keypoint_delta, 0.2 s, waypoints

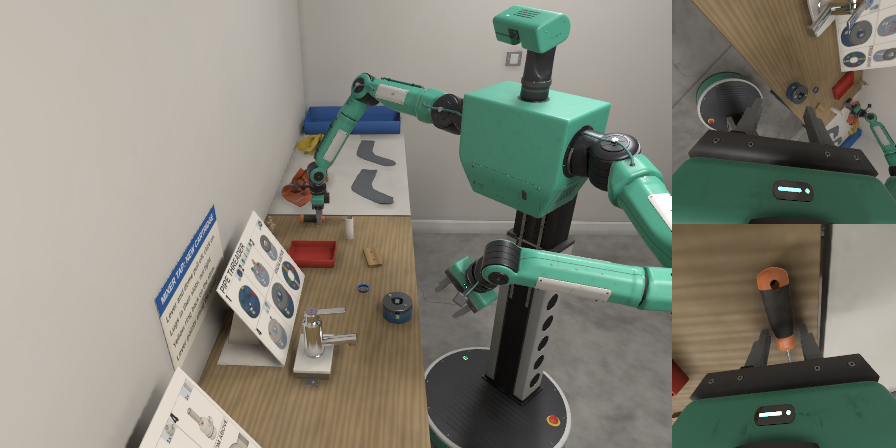R -107 1034 1798, 0 100 -1, 3 1 100, 42. L 236 768 929, -35 82 45, -51 -57 65, 61. Base. Camera 1899, -2 51 86, 100 4 0

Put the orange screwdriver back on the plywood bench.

R501471499499499502499499502 L500500500 B500500500
